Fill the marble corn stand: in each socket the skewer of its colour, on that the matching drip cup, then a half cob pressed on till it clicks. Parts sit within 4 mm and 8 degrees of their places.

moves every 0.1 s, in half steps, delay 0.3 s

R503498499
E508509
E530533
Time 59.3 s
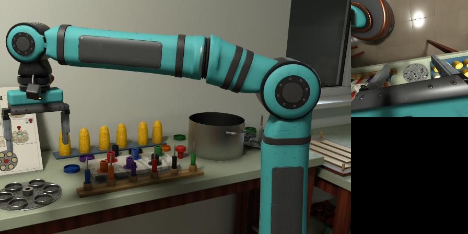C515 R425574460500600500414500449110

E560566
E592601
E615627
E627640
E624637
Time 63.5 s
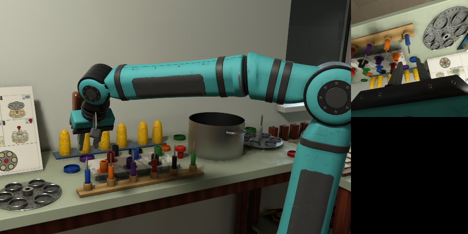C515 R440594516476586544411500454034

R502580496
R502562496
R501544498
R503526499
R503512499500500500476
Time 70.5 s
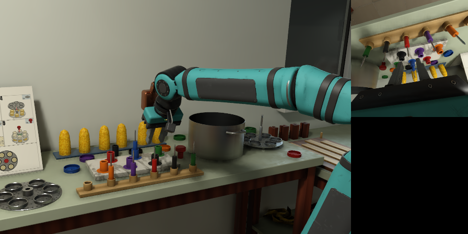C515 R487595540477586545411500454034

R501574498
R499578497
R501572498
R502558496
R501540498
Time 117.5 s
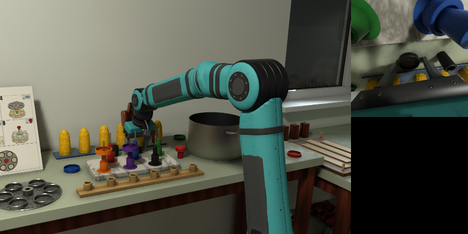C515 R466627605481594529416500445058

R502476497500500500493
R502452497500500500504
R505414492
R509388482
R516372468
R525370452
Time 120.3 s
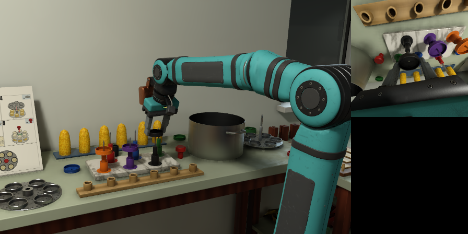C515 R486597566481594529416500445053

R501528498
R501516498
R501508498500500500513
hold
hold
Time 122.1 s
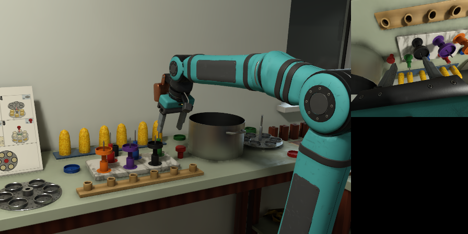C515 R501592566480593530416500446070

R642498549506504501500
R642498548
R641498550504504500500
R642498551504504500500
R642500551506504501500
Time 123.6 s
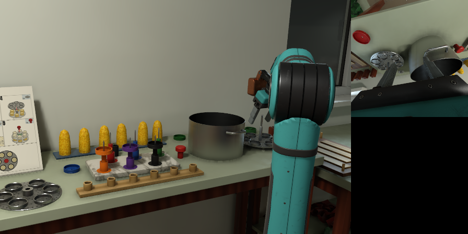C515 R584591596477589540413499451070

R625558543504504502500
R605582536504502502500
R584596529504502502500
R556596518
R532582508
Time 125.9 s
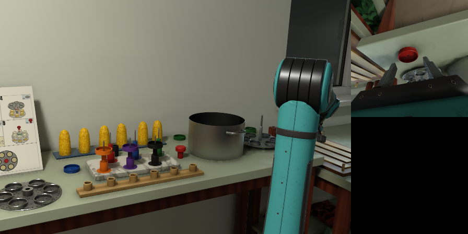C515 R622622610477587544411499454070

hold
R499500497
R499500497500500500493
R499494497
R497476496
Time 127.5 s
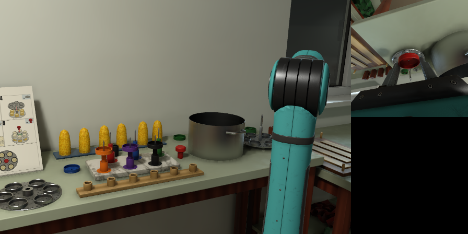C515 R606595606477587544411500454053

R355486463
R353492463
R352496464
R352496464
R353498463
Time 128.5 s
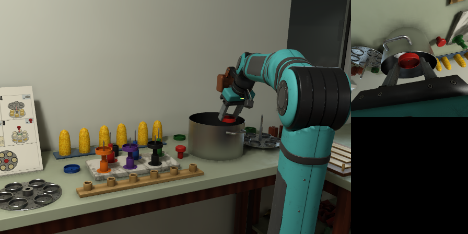C515 R549588593478587544411501454053

R352498464
R352498465
R352498465
R352500465
R352500465
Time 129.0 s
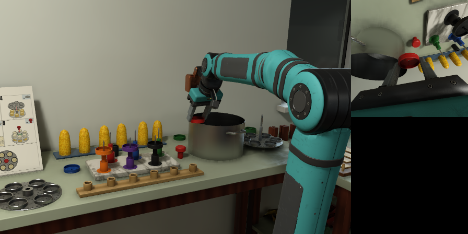C515 R520588587478587545411501455053

R354500465
R354498465
R353498467
R351500466
R352502464
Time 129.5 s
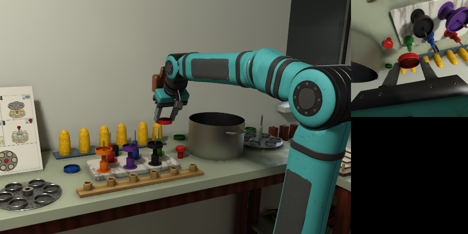C515 R491588580478587545411501454053

R354508465
R360510466
R384516472
R413520478
R448516487
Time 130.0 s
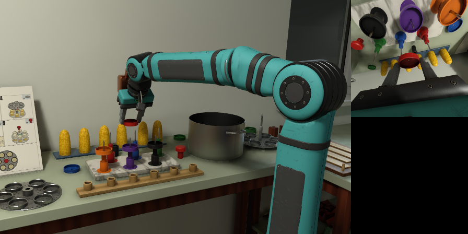C515 R461589573478587545411501454053

hold
hold
hold
hold
hold
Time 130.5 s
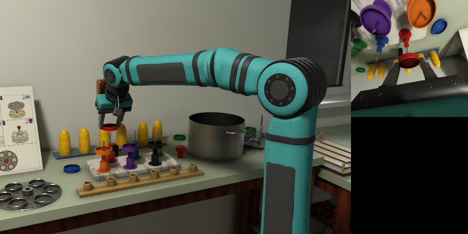C515 R447592570477587544411500454053

hold
R504498500
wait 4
R503508499
R504522500
R504538500
R503550499
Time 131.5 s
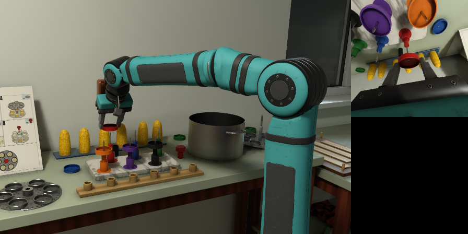C515 R447592570477587544411500454053

R501552498
R501550498
R503538499
R503528499
R503516499
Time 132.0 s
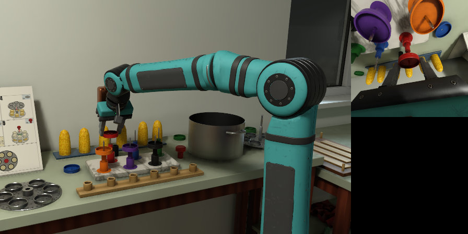C515 R447600571477587544411500454053

R501508498500500500513
hold
hold
hold
hold
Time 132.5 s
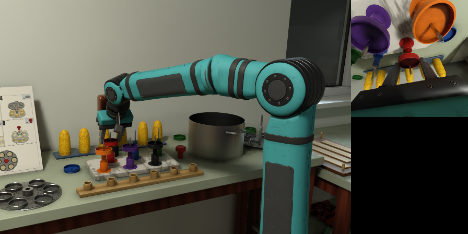C515 R447606571477587544411500454054

hold
R506476489
R507454479500502500500
R496426464500508500500
R478414455500516500500
R444426456500526500500
R414450461500536500504
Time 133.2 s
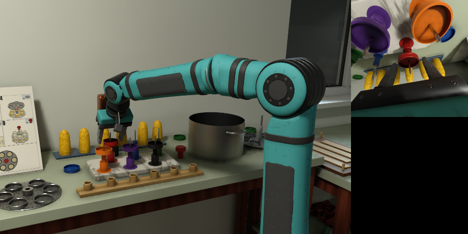C515 R448604569477587544411500454066

R392484468500540500500
R384512474500542500500
R392542477502538501500
R408568482501534502500
R432594485502524502500
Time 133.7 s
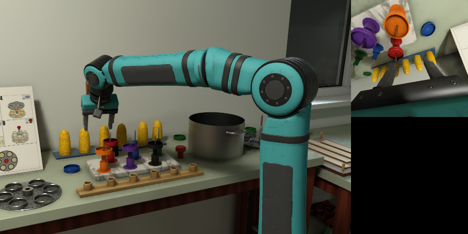C515 R436592562486587547404500471070

R455604490500518502500
R475594493
R488574497
R496544498
R502520498500500500500
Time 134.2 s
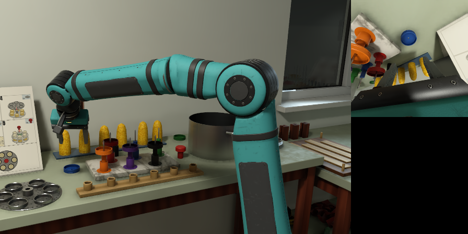C515 R418605558496586550400500492070

hold
hold
hold
R502512500
R502528500
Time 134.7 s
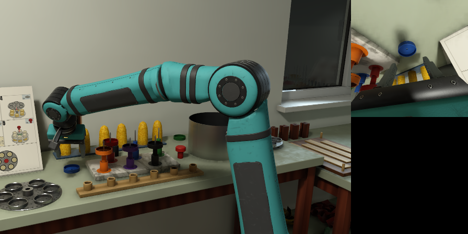C515 R417615558497587550400500494070

R502546500
R502552500
R502546498
R504534498
R502518498
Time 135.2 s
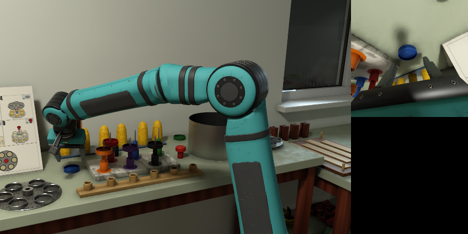C515 R417620558497587550400500495070

R504508498500500500479
R502502500
R502500500
hold
R502494500
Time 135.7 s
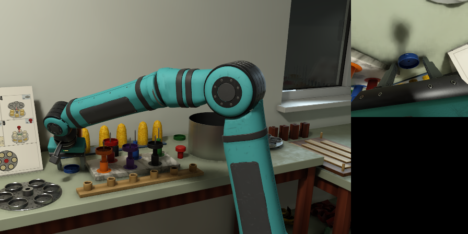C515 R417626558497587550400500494057

R504476500500500500494
R506452500
R514416503
R522388507
R539372514
R557372521
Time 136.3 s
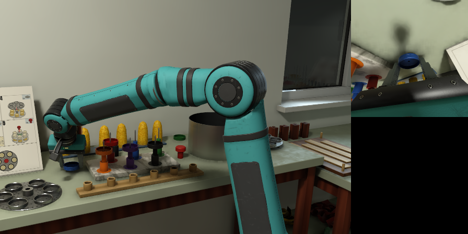C515 R417623558497587550400500494053

R578384531
R594402540
R609424546
R621444549
R629464552
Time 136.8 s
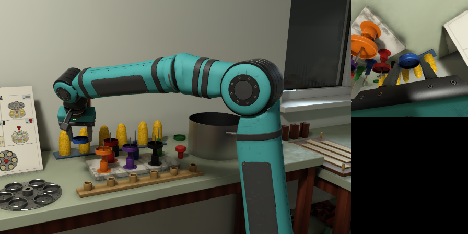C515 R426600562497587550400500494053

R633478554
R633490554
R629498552
R610506545
R582510533
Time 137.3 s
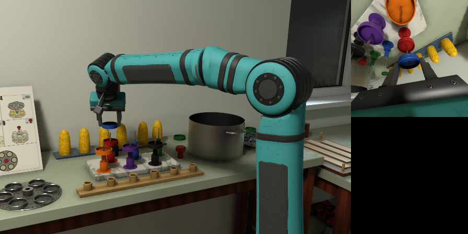C515 R450591572497587550400500494053

R549508519
R526504508
hold
hold
hold
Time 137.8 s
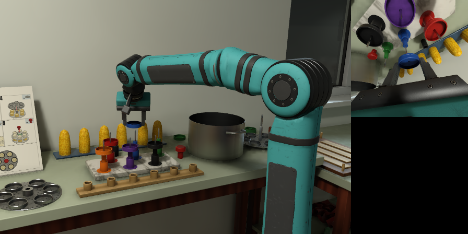C515 R468592580497587550400500494053

R500510498
R500522498
R502540498
R502550500
R502554498
R502550498
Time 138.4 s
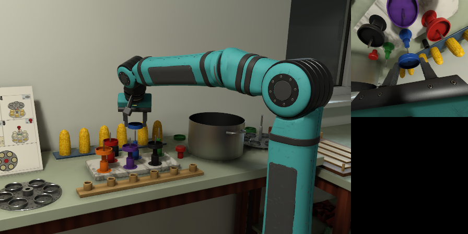C515 R469594580497587550400500494053

R502538498
R502526498
R502516498
R502508498500500500513
hold
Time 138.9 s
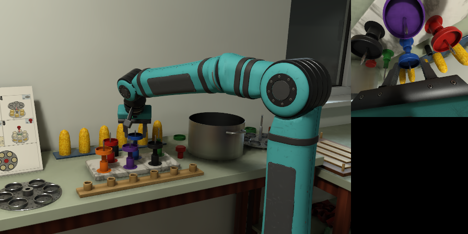C515 R469604580497587550400500494053

hold
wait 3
R506478502498504500500
R511458513498508500500
R524448545494518502500
R533454579492524502500
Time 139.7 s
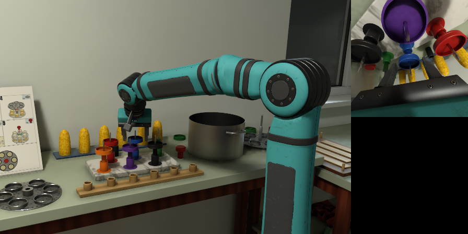C515 R469606580497587550400500494066

R540468609490530502500
R542480623490532500491
R543488628490534501500
R544492630490534501500
R542496629490534501500
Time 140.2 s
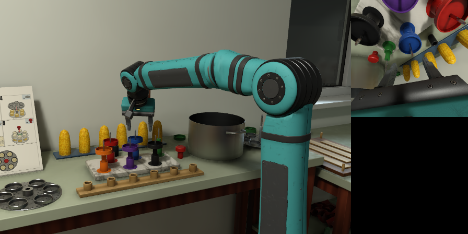C515 R473599590502589546400499506066

R540498629490532502500
R540500628490532502500
R537502623492530502500
R531508603492526503500
R524510577496520501500
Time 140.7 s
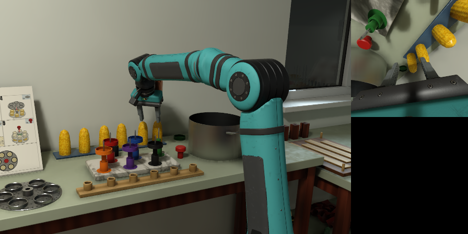C515 R481597616511592538404500529057

R515508544498512501500
hold
hold
hold
hold
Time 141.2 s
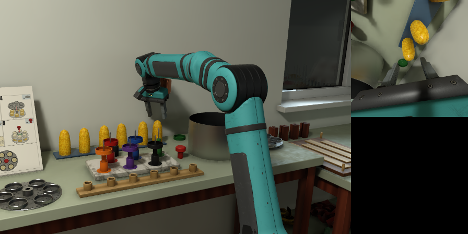C515 R486599635515594531410500544057

hold
hold
R499498498
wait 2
R501520497
R501544497
R501570497
R499580498
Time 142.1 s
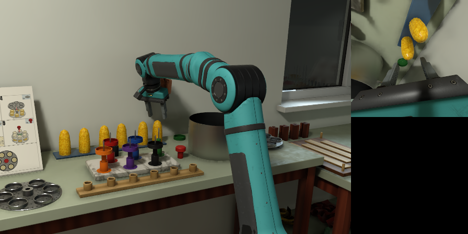C515 R487600636515594531411500545057

R501572497
R501554497
R501530497
R501516497500500500473
hold
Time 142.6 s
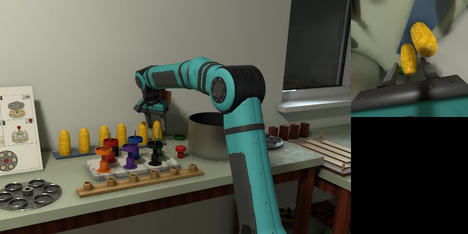C515 R486613636516594531411500545057

R499502498
R499500498
R499494498
R499474498
R498448496
R496406488500498500500
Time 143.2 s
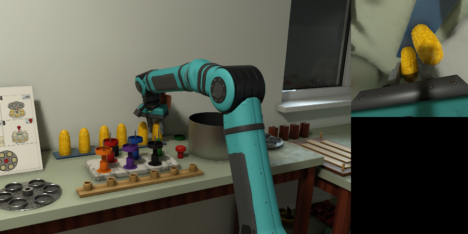C515 R487616636516594531411500545041

R491378478500496500500
R477368458500490500500
R464378435500486500500
R448408410500480500500
R436440388500476500500
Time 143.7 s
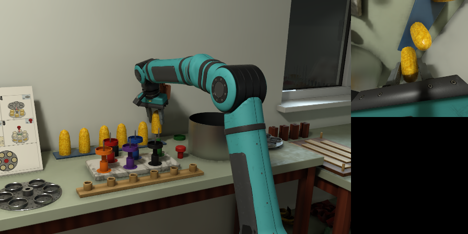C515 R485602634515594531410500544041

R428468374500472500500
R424482368501470502500
R426486367501470502500
R425488365499470502500
R424486366498470500500
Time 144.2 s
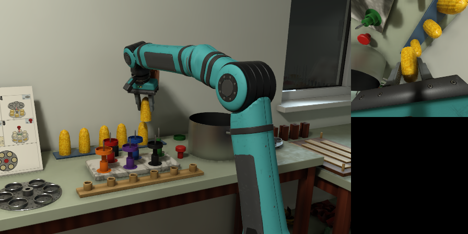C515 R474588615511594533405501530041

R424486366498470500500
R424486368498470500500
R429488371498470502500
R437490388500474502500
R453490414500480502500
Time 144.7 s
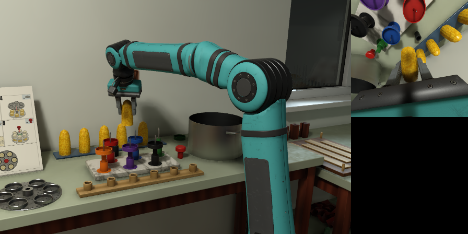C515 R459586589504594535400500510041

R470492446
R487496474498494500500
hold
hold
hold
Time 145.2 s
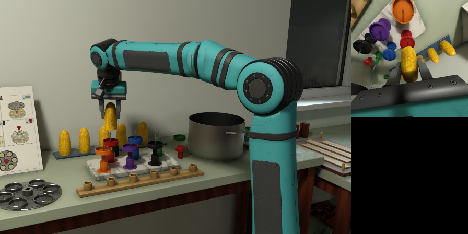C515 R448584570498594535400500495041

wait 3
R504496500
hold
hold
R504508498
R504520498
R504538498
R502548498
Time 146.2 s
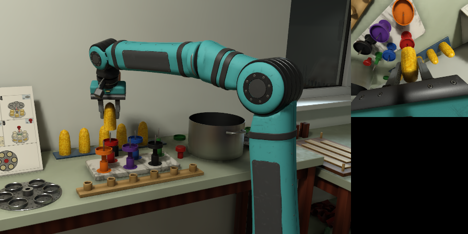C515 R448584570498594534400500494041

R502550498
R502548498
R502542500
R502540500
R502532500
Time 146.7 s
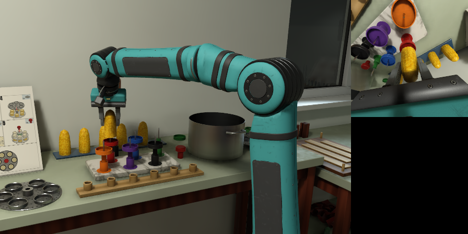C515 R448592570498594534400500494041

R502528500
R502530502
R500528504
R500514502
R500500500
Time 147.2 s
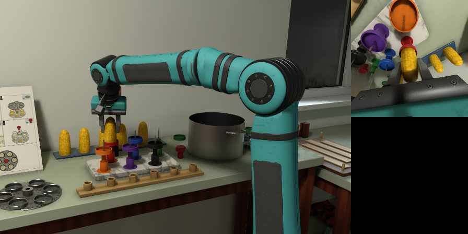C515 R448597570497594535400499494041

R500492498
R502488498
R502486496
hold
hold
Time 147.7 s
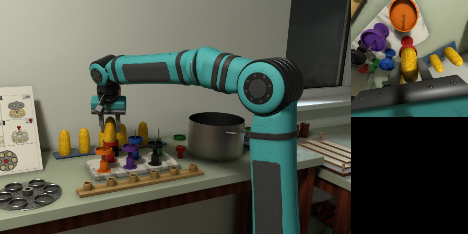C515 R448597570498594534400500494041

R502494498
hold
hold
R502502498
R502508498500500500515
hold
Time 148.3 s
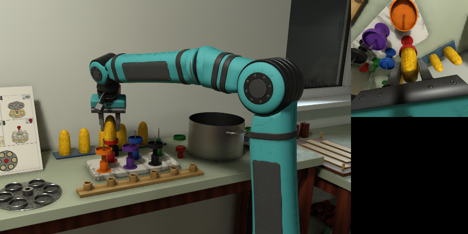C515 R448595570498594534400500494041

hold
hold
hold
hold
R505470490
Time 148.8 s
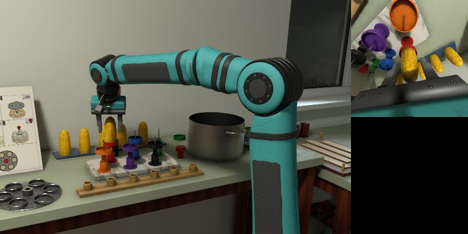C515 R448597570498594534400500494056

R507440484500502502500
R515402483500504502500
R526386495502510502500
R546408532502518500500
R567442575502526500514
R582474607502532498500
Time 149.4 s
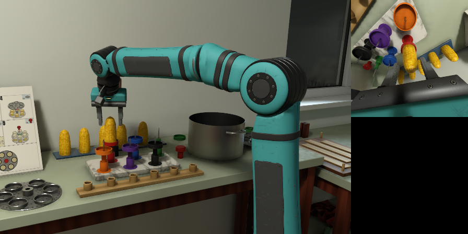C515 R449587568498594534400500495056

R589490622504534498500
R591496624504536498500
R591496624506536499500
R590498627504536499500
R591498628506536499500
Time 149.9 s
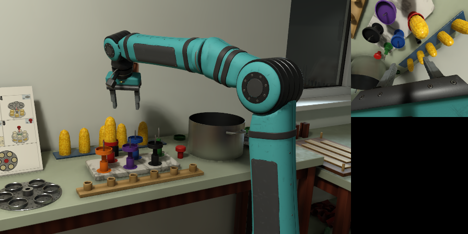C515 R462578584505593535401500514070

R590498627504536499500
R591498626506536498500
R590500626503536497500
R591504624505536496500
R588512624504536496500
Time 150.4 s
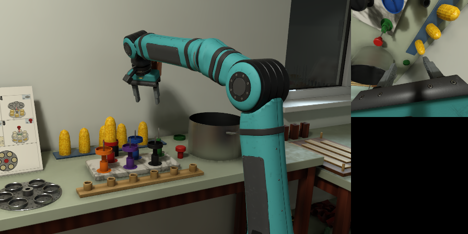C515 R480578609514593535407500538070

R588524620505534497500
R585540617503534498500
R578556609503532498500
R564568590503526498500
R549572568503520497500
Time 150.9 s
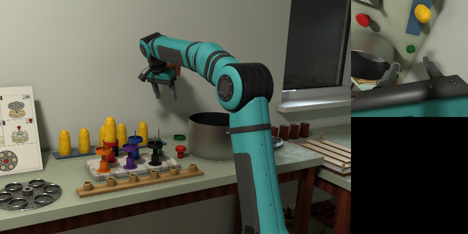C515 R497580634524592532419500559070

R537572547503514497500
R529574536501510499500
R523578528501508499500
R517580522501506499500
R510578515501506499500
